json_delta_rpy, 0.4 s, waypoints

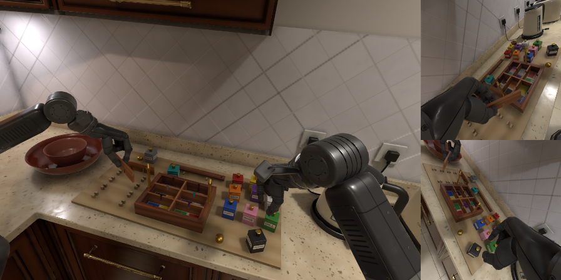R 444 -277 222, 0 1 -100, 86 50 0, 16, tips 15 25 124, 15 68 126, 6 43 75, -10 40 66, -21 39 60. L 513 164 176, -12 -24 -96, -87 49 -1, 3, tips 14 -37 124, 21 -54 125, 4 -54 125, -10 -40 66, -22 -39 60. Base. Camera 46 -227 588, 85 20 -49, 28 -96 8

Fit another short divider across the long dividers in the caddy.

{"right": {"position": {"x": 0.1, "y": -0.2, "z": 0.0}, "thumb": {"thumb_x": 0.7, "thumb_y": 0.8, "thumb_z": -0.3}, "index": {"index_x": 0.1, "index_y": 0.8, "index_z": -0.7}, "middle": {"middle_x": -0.1, "middle_y": 0.0, "middle_z": 0.0}, "ring": {"ring_x": -0.1, "ring_y": 0.1, "ring_z": -0.1}, "little": {"little_x": 0.8, "little_y": 0.1, "little_z": -0.4}}, "left": {"position": {"x": 19.7, "y": -55.1, "z": 24.8}, "rotation": {"roll": -0.7, "pitch": -1.3, "yaw": -25.8}, "grip": 0.00, "thumb": {"thumb_x": -0.4, "thumb_y": -4.6, "thumb_z": -1.3}, "index": {"index_x": -0.4, "index_y": 2.5, "index_z": -0.8}, "middle": {"middle_x": 0.2, "middle_y": 2.4, "middle_z": -1.2}, "ring": {"ring_x": -0.1, "ring_y": 0.0, "ring_z": 0.1}, "little": {"little_x": 0.2, "little_y": 0.0, "little_z": 0.1}}}
